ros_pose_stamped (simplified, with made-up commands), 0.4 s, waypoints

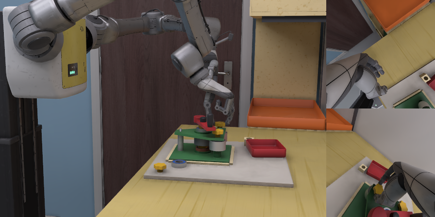R 596 41 112, 2 0 -100, 100 3 2, 18, tips 15 26 134, 18 73 136, 7 49 67, -11 46 60. L 544 291 189, 0 -71 -70, 0 -70 71, 34, tips 15 -26 134, 26 -76 136, 7 -75 135, -11 -43 72. Base. Camera 675 -1395 411, -18 97 -18, 98 18 0
right_pose: {position: {x: 0.5964, y: 0.0412, z: 0.1116}, orientation: {x: 0.696, y: 0.718, z: 0.007, w: 0.007}}
right_gripper: {position: 0.0184}
right_thumb: {thumb_x: 0.0146, thumb_y: 0.0260, thumb_z: 0.1337}
right_index: {index_x: 0.0178, index_y: 0.0726, index_z: 0.1360}
right_middle: {middle_x: 0.0072, middle_y: 0.0485, middle_z: 0.0675}
right_ring: {ring_x: -0.0107, ring_y: 0.0460, ring_z: 0.0604}
left_pose: {position: {x: 0.5443, y: 0.2905, z: 0.1887}, orientation: {x: 0.923, y: -0.001, z: 0.000, w: 0.385}}
left_gripper: {position: 0.0337}
left_thumb: {thumb_x: 0.0145, thumb_y: -0.0259, thumb_z: 0.1338}
left_index: {index_x: 0.0256, index_y: -0.0760, index_z: 0.1355}
left_middle: {middle_x: 0.0068, middle_y: -0.0755, middle_z: 0.1351}
left_ring: {ring_x: -0.0109, ring_y: -0.0435, ring_z: 0.0717}
base: {forward: 0.0000, left: 0.0000, turn_left: 0.000}

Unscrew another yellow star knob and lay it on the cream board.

right_pose: {position: {x: 0.5967, y: 0.0410, z: 0.1148}, orientation: {x: 0.911, y: 0.413, z: 0.004, w: 0.008}}
right_gripper: {position: 0.0305}
right_thumb: {thumb_x: 0.0136, thumb_y: 0.0190, thumb_z: 0.1337}
right_index: {index_x: 0.0162, index_y: 0.0824, index_z: 0.1347}
right_middle: {middle_x: 0.0072, middle_y: 0.0475, middle_z: 0.0781}
right_ring: {ring_x: -0.0106, ring_y: 0.0440, ring_z: 0.0694}
left_pose: {position: {x: 0.5443, y: 0.2906, z: 0.1887}, orientation: {x: 0.923, y: -0.001, z: 0.000, w: 0.384}}
left_gripper: {position: 0.0340}
left_thumb: {thumb_x: 0.0149, thumb_y: -0.0260, thumb_z: 0.1336}
left_index: {index_x: 0.0256, index_y: -0.0755, index_z: 0.1362}
left_middle: {middle_x: 0.0066, middle_y: -0.0758, middle_z: 0.1349}
left_ring: {ring_x: -0.0116, ring_y: -0.0435, ring_z: 0.0713}
base: {forward: 0.0002, left: 0.0000, turn_left: 0.000}
